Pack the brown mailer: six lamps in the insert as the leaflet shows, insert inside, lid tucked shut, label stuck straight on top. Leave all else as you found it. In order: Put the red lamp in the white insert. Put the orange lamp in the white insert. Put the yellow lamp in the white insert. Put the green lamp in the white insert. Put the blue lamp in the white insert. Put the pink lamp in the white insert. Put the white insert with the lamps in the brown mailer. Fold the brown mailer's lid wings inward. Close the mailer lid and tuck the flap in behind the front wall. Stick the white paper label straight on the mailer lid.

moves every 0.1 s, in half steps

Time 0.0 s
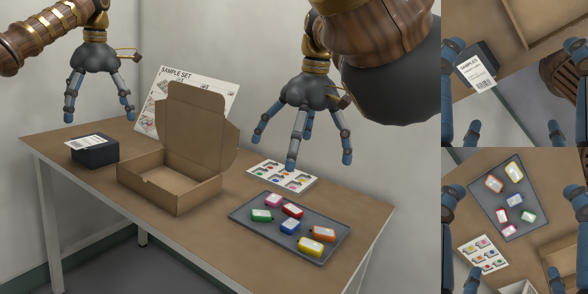C523 R555573438500600500407500538196t500390679i609500679m500609679r391500679e545510334 L420573481500600500592500462196t500610679i610500679m500390679r390500679e377536391

R498498498 L498498498
R493498497500506500500t500506500i494500500m500494500r506500500 L487498496
R487498494500514500500t500512500i489500500m500489500r511500500 L475500494
R487498492502516502500t500511500i489500500m500489500r511500500 L471500492
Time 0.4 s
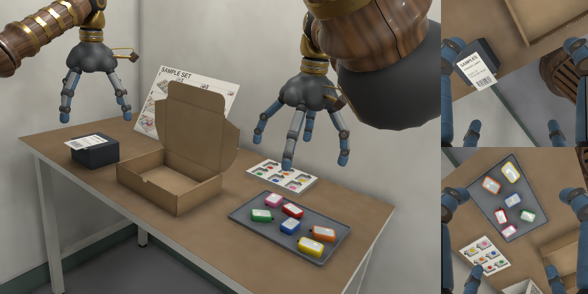C523 R553573438499600500410499544182t500400679i601500679m500601679r399500679e544511334 L417573480500600500592500462196t500610679i610500679m500390679r390500679e376536390

R489498494502512502500t500509500i489500500m500489500r511500500 L475500494
R491498495500508500500t500506500i489500500m500489500r511500500 L481498495
R495498497500508500500t500505500i489500500m500489500r511500500 L485498496
R495498497500508500500t500505500i489500500m500489500r511500500 L485500496
